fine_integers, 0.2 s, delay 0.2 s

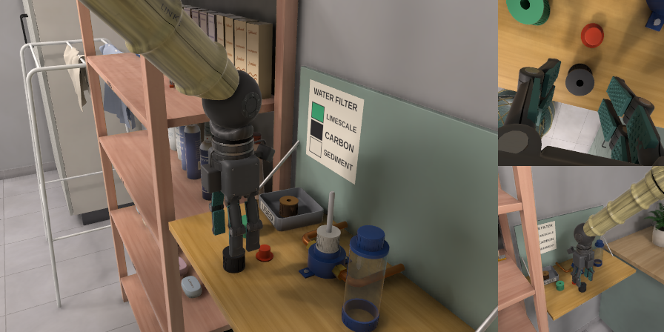R 728 -411 69, 1 0 -100, -11 -99 0, 58. Camera 404 -951 482, 50 76 -42, 84 -55 0
72824,-41142,6853,-31359,1758,-130,5788

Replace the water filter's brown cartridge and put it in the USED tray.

72555,-40933,5802,-31349,1731,-87,5788
